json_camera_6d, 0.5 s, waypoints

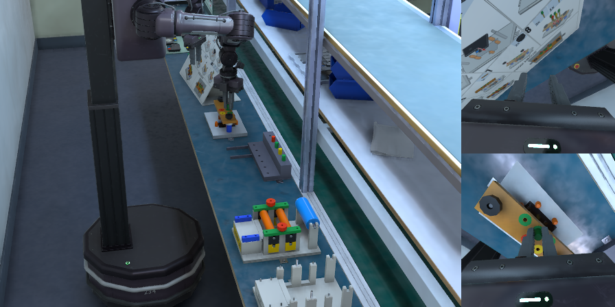R -8 -191 2752, 1 88 48, 88 23 -43, 12. L -153 -408 3006, 0 88 48, -48 42 -77, 37. Base. Camera 1238, 0 -88 -48
{"right": {"position": [-0.008, -0.191, 2.752], "rotation": [0.484, -0.421, 0.767, 0.875, 0.227, -0.427], "gripper": 0.012}, "left": {"position": [-0.153, -0.408, 3.006], "rotation": [0.875, 0.231, -0.425, -0.483, 0.418, -0.769], "gripper": 0.037}, "base": [0.000, 0.000, 0.000]}

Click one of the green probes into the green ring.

{"right": {"position": [-0.008, -0.189, 2.754], "rotation": [0.484, -0.422, 0.767, 0.875, 0.231, -0.425], "gripper": 0.000}, "left": {"position": [-0.150, -0.407, 3.008], "rotation": [0.875, 0.232, -0.424, -0.483, 0.416, -0.770], "gripper": 0.037}, "base": [0.000, 0.000, 0.000]}
